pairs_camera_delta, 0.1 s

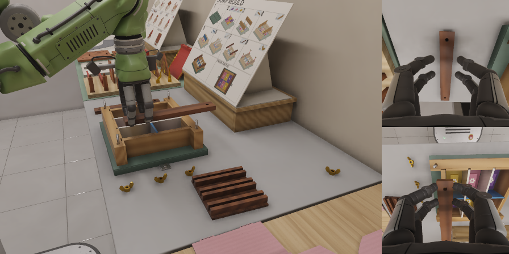R -125 -26 686, 2 89 46, -38 -42 83, 25, tips 18 -21 146, 18 21 146, -18 20 146, -18 -21 146. L -178 -117 1029, 1 89 45, 37 42 -83, 43, tips 19 29 146, 18 -29 147, -18 -29 147, -18 29 147. Base. Camera 407, -1 -89 -45

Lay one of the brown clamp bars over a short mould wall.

R: position x=-30 y=+6 z=-7 rotation rx=-0.2 ry=-0.1 rz=+0.8 grip=-15 thumb thumb_x=+0 thumb_y=+26 thumb_z=-12 index index_x=+0 index_y=-37 index_z=-20 middle middle_x=+0 middle_y=-37 middle_z=-20 ring ring_x=+0 ring_y=+37 ring_z=-19 | L: position x=+0 y=+0 z=+0 grip=-1 thumb thumb_x=+0 thumb_y=+0 thumb_z=+0 index index_x=+0 index_y=+0 index_z=+0 middle middle_x=+0 middle_y=+0 middle_z=+0 ring ring_x=+0 ring_y=+0 ring_z=+0 | base forward=+0 left=+0 turn_left=+0.0
